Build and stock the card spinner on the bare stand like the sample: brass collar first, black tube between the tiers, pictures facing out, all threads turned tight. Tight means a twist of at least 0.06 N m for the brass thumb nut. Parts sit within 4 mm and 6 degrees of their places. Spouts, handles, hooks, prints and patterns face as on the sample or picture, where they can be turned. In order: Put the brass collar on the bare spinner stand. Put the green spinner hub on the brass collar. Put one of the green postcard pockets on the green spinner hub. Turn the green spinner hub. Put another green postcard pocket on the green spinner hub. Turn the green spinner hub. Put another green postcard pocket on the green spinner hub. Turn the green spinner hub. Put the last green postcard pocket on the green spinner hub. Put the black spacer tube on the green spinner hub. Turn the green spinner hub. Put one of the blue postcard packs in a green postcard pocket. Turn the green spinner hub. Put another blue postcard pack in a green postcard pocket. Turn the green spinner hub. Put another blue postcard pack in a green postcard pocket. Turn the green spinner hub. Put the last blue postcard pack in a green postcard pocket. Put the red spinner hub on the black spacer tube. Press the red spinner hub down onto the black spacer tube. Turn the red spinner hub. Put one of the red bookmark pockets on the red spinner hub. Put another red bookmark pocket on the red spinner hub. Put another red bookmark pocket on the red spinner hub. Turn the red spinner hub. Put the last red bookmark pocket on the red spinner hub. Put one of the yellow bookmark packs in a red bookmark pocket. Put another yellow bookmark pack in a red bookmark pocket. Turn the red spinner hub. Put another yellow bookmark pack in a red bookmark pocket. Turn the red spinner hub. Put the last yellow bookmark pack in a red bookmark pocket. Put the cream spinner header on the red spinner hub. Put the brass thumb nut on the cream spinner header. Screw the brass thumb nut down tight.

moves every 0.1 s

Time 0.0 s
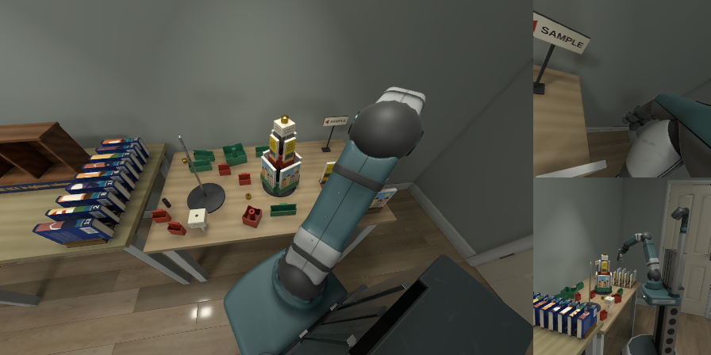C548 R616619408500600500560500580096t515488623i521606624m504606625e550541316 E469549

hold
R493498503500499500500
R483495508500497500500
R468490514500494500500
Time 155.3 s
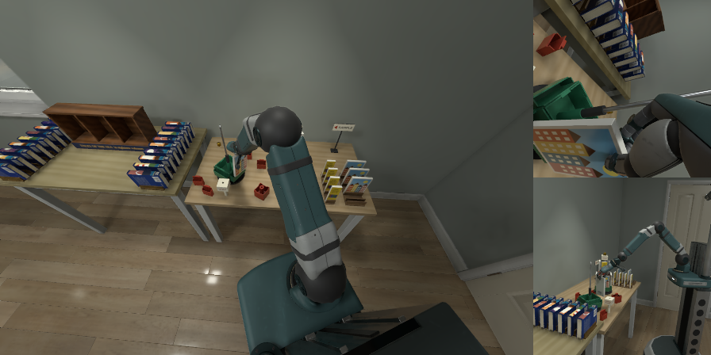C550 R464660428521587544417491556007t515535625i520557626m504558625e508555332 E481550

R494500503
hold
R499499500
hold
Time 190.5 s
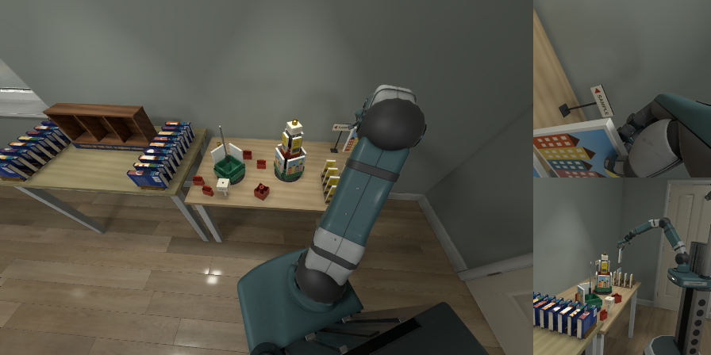C550 R610618429544589508495493600007t516535624i522556625m504557625e556546321 E481550

R467440502500495501500
R463442500500495500500
R460445497500494500500
R457447496500494501500
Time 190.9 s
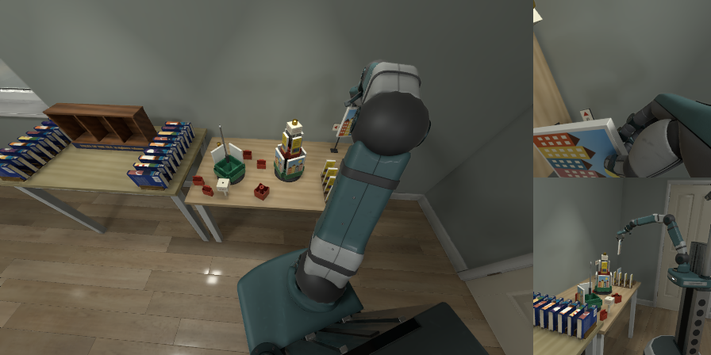C550 R595594429543589512487493599007t516535624i522556625m504557625e548539313 E481550

R453450495500493501500
R449454494500493501500
R444460494500492501500
R440467495500490501500
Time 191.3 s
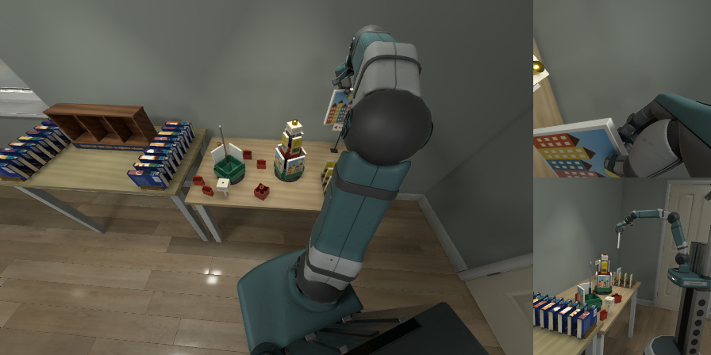C550 R573576426541590517476492597007t516535624i522556625m504557625e542535305 E481550

R436477498500489501500
R433488501500489501500
R431500505500488502500
R432511509499488501500
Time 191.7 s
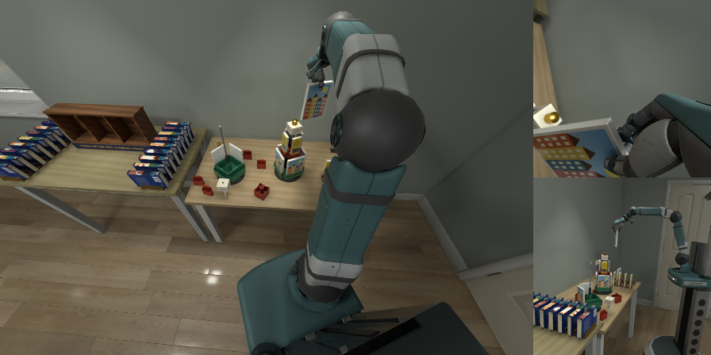C550 R546572427536590523461492592007t516535624i522556625m504557625e536533301 E481550

R434522512499489501500
R437531513500489501500
R439536512500490501500
R442540511500491501500
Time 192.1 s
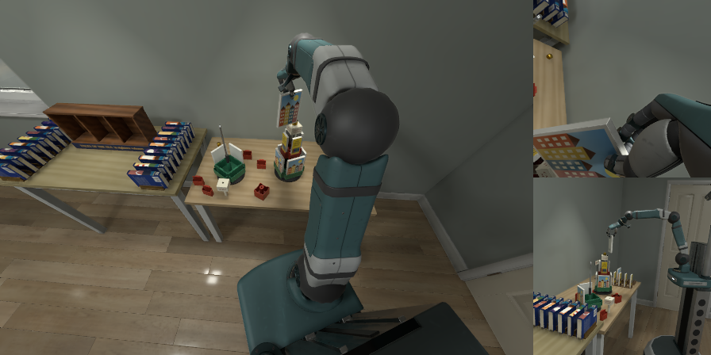C550 R521584431531591528447492585007t516535624i522556625m504557625e532535305 E481550

R444544510500491502500
R446547508500492501500
R448549506500492501500
R451551503500492501500
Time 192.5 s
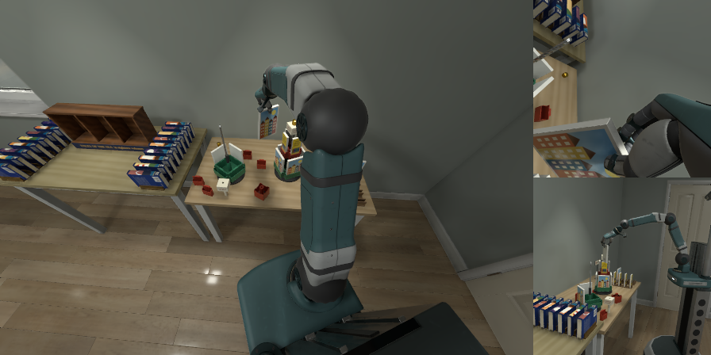C550 R500604434527591531438492578007t516535624i522556625m504557625e527538312 E481550

R453553500500493501500
R454554497500493501500
R456554495500494501500
R458555492500494501500
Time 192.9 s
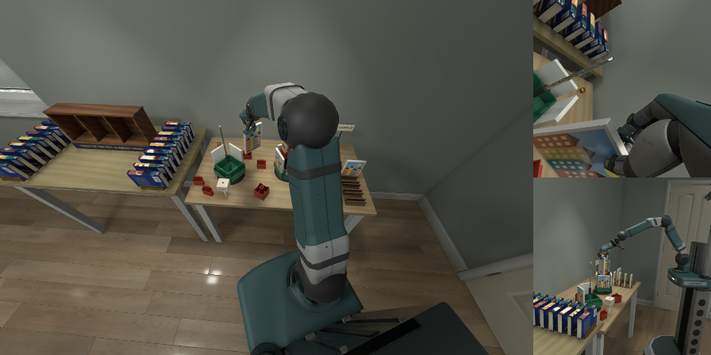C550 R482626433523592533430491571007t516535624i522556625m504557625e520543320 E481550

R461556490500494501500
R463556488500494501500
R467554487499495501500
R472548488499496501500
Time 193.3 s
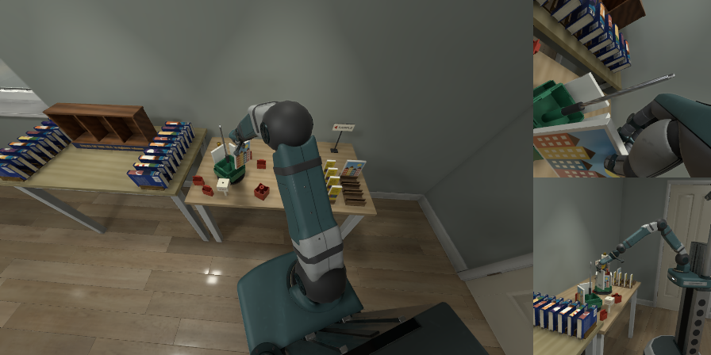C550 R468649428519592534425492566007t516535624i522556625m504557625e512550328 E481550

R479537491
R485525496500499501500
R491513499500500501500
R496505500
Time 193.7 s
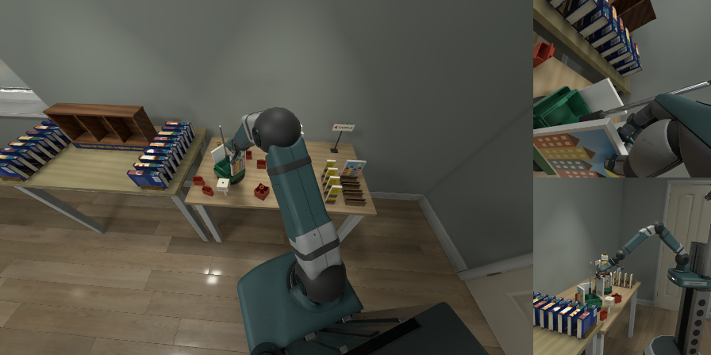C550 R462659427517593534424491565007t516535624i522556625m504557625e507556332 E481550

hold
R500499500500500500500
hold
R498499501
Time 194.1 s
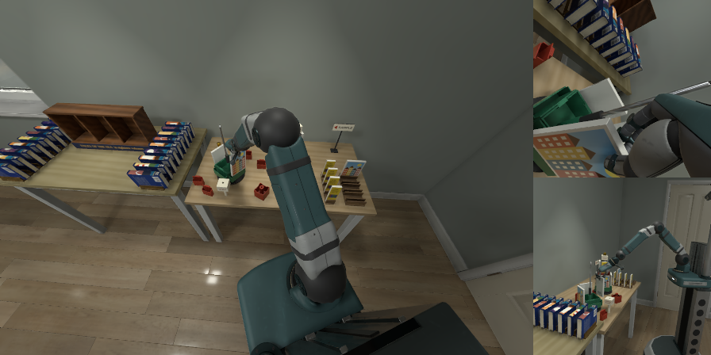C550 R462659427517593534424491565007t516535624i522556625m504557625e507556332 E481550

R493500504499499499500
R490501506499498499500
R489503507
R492504505500499500500
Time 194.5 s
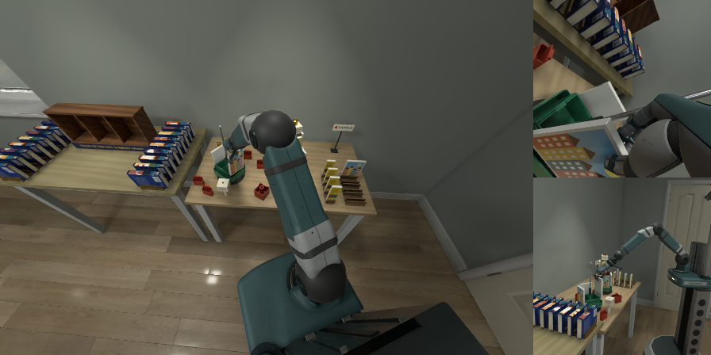C550 R458660430517593533423492563007t516535624i522556625m504557625e505558334 E481550

R497505502
R500504501
R502503502
R502504502
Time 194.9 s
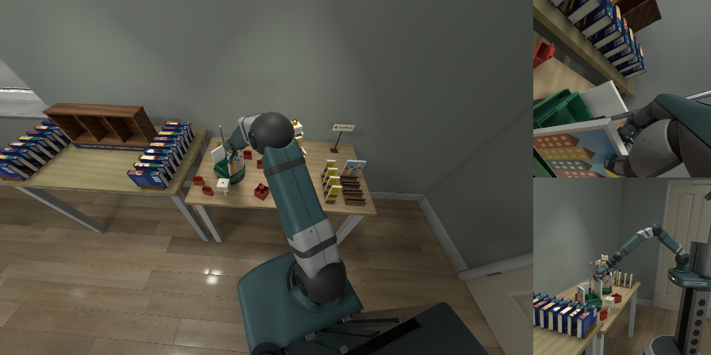C550 R458662431518593533423492563007t516535624i522556625m504557625e505560335 E481550

R501507501
R501507500500499499500
hold
R500500500
